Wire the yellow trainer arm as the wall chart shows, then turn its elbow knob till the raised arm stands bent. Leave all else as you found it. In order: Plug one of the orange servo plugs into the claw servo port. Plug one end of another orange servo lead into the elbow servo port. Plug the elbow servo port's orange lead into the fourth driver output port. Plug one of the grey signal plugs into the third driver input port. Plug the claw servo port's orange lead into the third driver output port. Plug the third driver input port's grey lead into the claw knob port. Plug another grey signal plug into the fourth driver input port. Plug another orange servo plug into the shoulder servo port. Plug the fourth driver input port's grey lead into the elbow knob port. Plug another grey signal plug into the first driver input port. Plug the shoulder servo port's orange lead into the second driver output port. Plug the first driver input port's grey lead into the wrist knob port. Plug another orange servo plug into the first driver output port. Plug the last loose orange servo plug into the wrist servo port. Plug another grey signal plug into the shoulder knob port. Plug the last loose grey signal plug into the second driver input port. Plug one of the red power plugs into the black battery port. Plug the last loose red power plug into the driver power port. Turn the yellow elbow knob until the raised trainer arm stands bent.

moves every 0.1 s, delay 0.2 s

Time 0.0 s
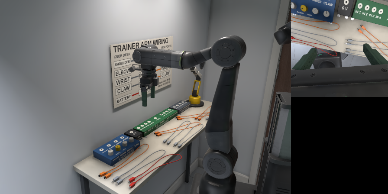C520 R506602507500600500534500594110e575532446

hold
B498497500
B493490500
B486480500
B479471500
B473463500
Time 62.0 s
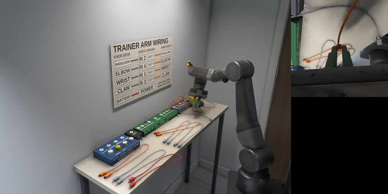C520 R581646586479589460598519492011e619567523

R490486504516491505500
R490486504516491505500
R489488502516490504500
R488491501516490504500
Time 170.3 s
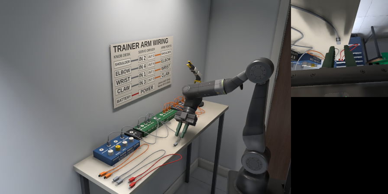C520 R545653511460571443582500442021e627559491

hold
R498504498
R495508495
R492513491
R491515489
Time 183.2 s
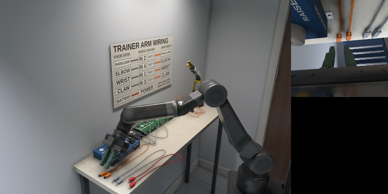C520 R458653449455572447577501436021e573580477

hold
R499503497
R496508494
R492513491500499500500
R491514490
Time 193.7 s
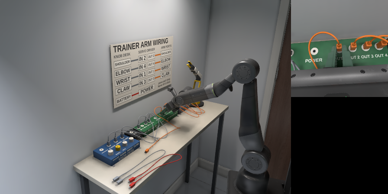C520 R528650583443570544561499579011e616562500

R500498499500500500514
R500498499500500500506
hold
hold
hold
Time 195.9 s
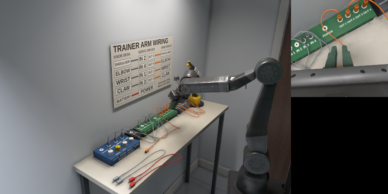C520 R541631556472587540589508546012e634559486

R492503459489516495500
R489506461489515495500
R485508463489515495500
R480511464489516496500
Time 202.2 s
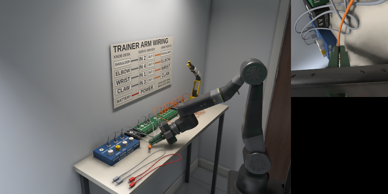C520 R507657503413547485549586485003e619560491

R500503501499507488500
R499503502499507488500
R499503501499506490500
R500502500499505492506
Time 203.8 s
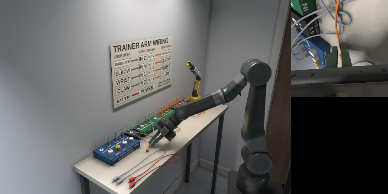C520 R508658503432573489572563471008e620560487

R498496498487493488500
R498495499487494488512
R499496498486494488500
R499496498486493488500
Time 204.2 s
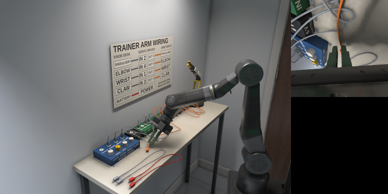C520 R508656502447579469584544469008e614561490

R498496498487493488500
R499496498487494489500
R499496498486494489500
R499496498487494489500
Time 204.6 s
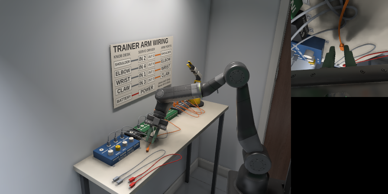C520 R507654501466579449593521471020e604565495

R499497498489494491500
R500497499492496494500
R500498499496498497500
hold
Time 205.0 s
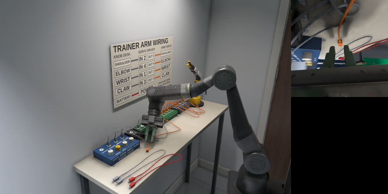C520 R506653501482572433597502477020e593570500

hold
R501499500500500500500
hold
R501500499
R500504495
R499508491500499500500
R498512487500498500500
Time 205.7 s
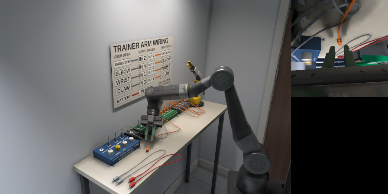C520 R506653501484571431597500478020e591571502

R498514485500498500500
R499511487
R500507491
R500503496
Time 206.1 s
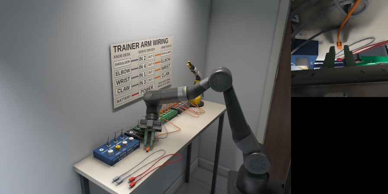C520 R505658495486571431598500480020e588572500

hold
hold
R501499500500500500480
hold
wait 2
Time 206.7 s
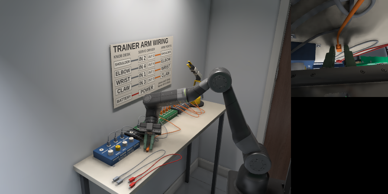C520 R505660493486571431598500480020e588572500

hold
hold
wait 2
R501491502501500501500
R501481505502499501500
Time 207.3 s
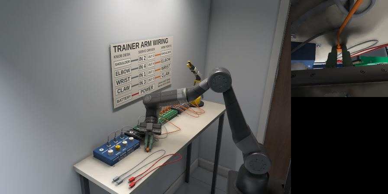C520 R505660493486571431598500480011e588572500

R501468513506496502500
R501460521510494503500
R503457527512493505500
R507462531513493505500
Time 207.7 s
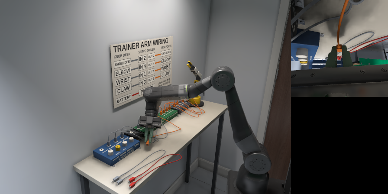C520 R505650497487575435599503484011e591570499

R516475537514492505500
R525488541514492505500
R531496544514492505500
R534500544514492505500
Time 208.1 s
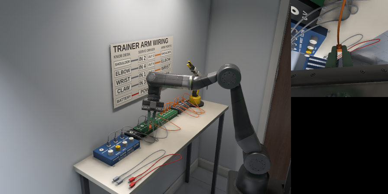C520 R509636512487585450599513497011e597567499

R535502545515492505500
R535502546515492505500
R535501545515492505500
R535501545515492505500
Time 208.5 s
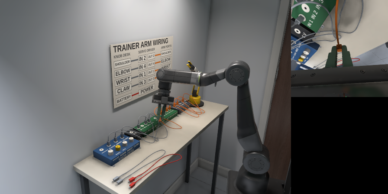C520 R522636530485592465598520510011e607564499

R535502545514492505500
R535502546514493505500
R535502546515493505500
R534501545515492505500
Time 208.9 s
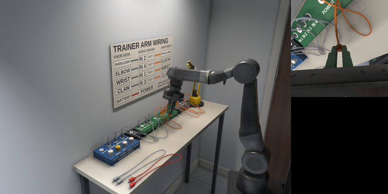C520 R537637549480596482594524526011e616562498

R534502545515492505500
R534502546515492505500
R534502545515492505500
R534501545515493505500
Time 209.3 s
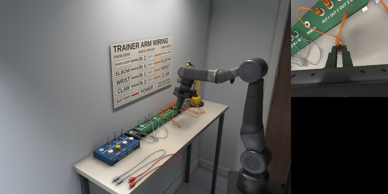C520 R553637572473596503587524544011e623561498

R533498545515493505500
R531493546515492505500
R528486546515492505500
R525481546514493505500
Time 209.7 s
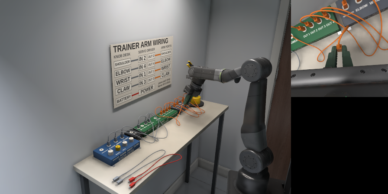C520 R566637590465592517580520557011e627560499

R517481545514493505500
R506484544514493505500
R489490543515493505500
R474497542514492505500
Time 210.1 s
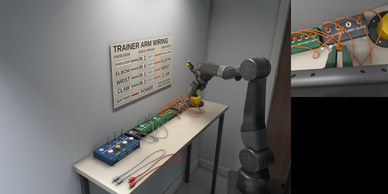C520 R576630612454583533570511570011e628561504

R467506538512494504500
R467515533509496504500
R475528521505498503500
R486538509502499501500
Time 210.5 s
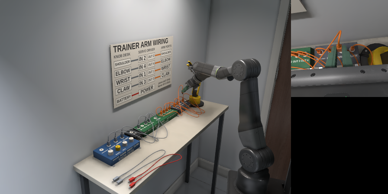C520 R566630630446573542562501578011e623564516

R499534498
R508525492
R511513490
R509505491
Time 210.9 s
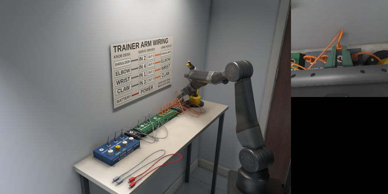C520 R562644634444570543561500579011e618568525

R506501495
R502500498
hold
hold
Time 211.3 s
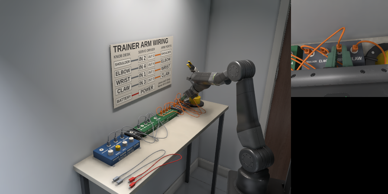C520 R565647631444570543561500579011e620567523

R499501499
R499503499499500500500
R499504498
R500503499
R500504499
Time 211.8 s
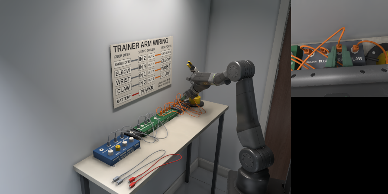C520 R564648631444571543561501579011e619568524

R500507499
R500509499
R500510499
R500508499
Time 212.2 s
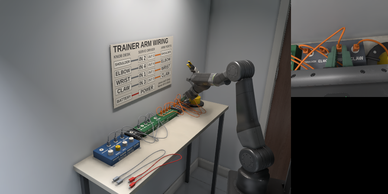C520 R564649631443570543561501579011e619568524

R500505499
R500502499
R500499499
R500498499
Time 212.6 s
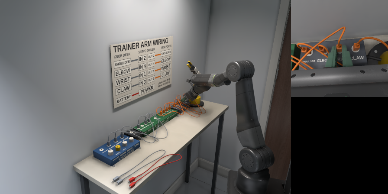C520 R564650631443570543561501579011e619568525

hold
hold
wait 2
R499497498
hold
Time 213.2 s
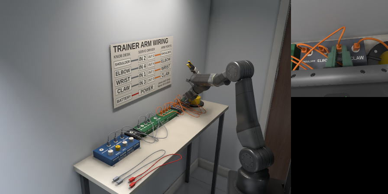C520 R564650631444571542561501579011e619568525

hold
R500497498501500501515
R500497498501500501506
hold
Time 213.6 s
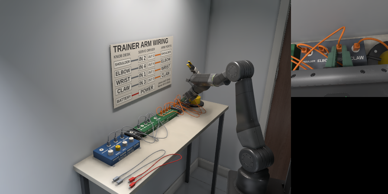C520 R564650631444571543561500579011e619568524

hold
R500499499
hold
hold
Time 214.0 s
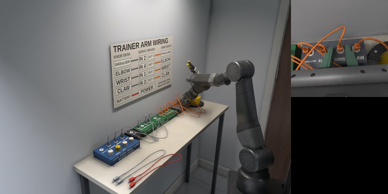C520 R564650631444571543561500579020e619568524

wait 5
R500500499
hold
hold
hold
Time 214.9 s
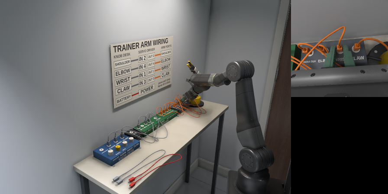C520 R564650631444571543561500579017e619568524

R504494496
R509487491499500500500
R515477483497502499500
R518470475494504499500
R515468466491506499500
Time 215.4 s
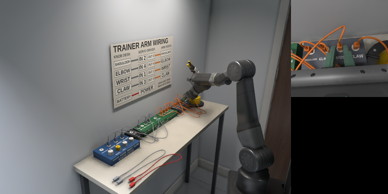C520 R566648630444571543561501579017e621567522

R509472461489508499500
R497480457488509499500
R485490453487510499500
R477498451487510498500
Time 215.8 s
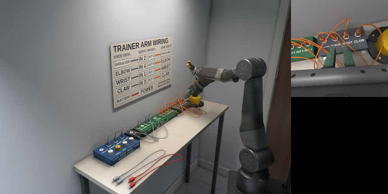C520 R572635616448576539568509573017e626562508

R474501450487509498500
R473502450487509499500
R473502450487509499500
R473502450487509499500
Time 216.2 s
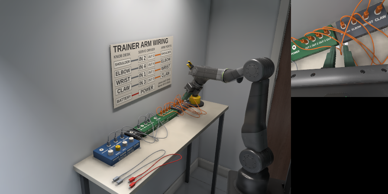C520 R564633595455584530578520559017e629560497

R473502450487509499500
R473502450487509499500
R473503450487509499500
R473503450486509500500
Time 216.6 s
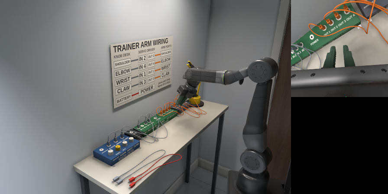C520 R552634574461590520586528542017e630559491

R473502450486509500500
R472502450487509499500
R472502450487509499500
R472502450486509499500
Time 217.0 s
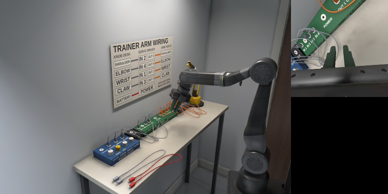C520 R540635552464593507591534524017e630559489

R472502451486509500500
R472502451487509500500
R473502450487509500500
R473502450486509499500
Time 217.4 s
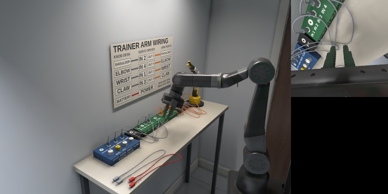C520 R528636530466594494594534504017e626559489

R472502450486509499500
R472502451487509500500
R472502451487509500500
R472501450486509500500
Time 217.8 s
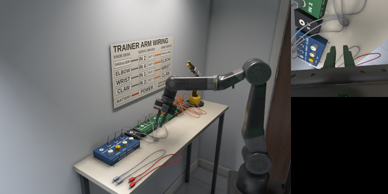C520 R516637509466592481594531484017e621560488

R472501450486509500500
R472502451487509500500
R472502451487509499500
R472504451486509499500
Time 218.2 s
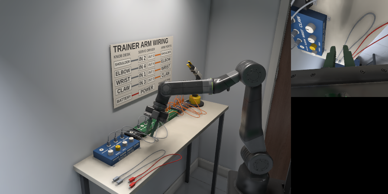C520 R504638487464588469590525466017e614561486

R471506453486509500500
R471513456487510500500
R471519459487510500500
R471523462487509500500
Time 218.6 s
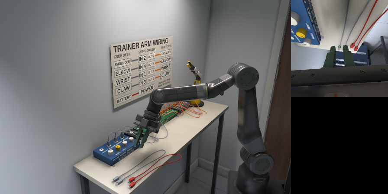C520 R492640466461582458585515450017e604564482

R473523467488508500500
R479517475491506500500
R487510485494504501500
R494504493497503501500
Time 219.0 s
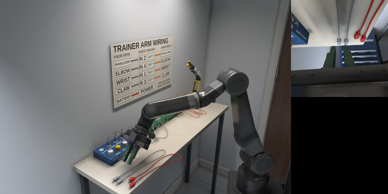C520 R480650449456574450577503437017e592569478

hold
hold
hold
hold
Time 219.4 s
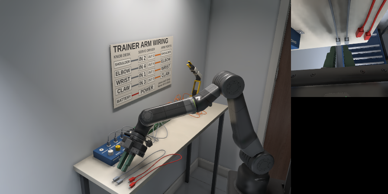C520 R476653444453571448574500433017e589571476

hold
R501499502
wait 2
R501499501
hold
R501500500
R498503498
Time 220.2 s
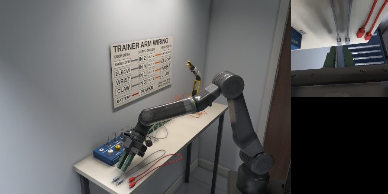C520 R476653445453571448574500433017e589571477

R495507495499499500500
R492512492
R491514491
R493511492
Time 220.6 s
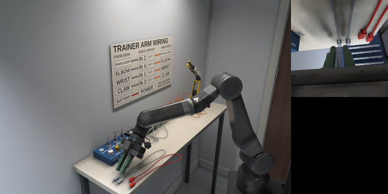C520 R474655443454571447575500434017e587572476

R496506495
R499502497
R500500499
hold
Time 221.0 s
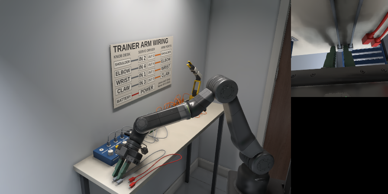C520 R471660440454571447575499434017e582575474

R501499501500500500483
hold
hold
hold
hold
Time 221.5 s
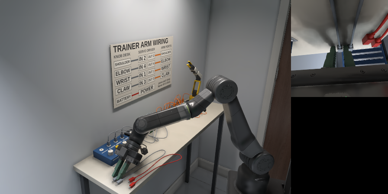C520 R471660440454571447575499434015e582575474

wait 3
R502498500
hold
hold
R501499500
hold
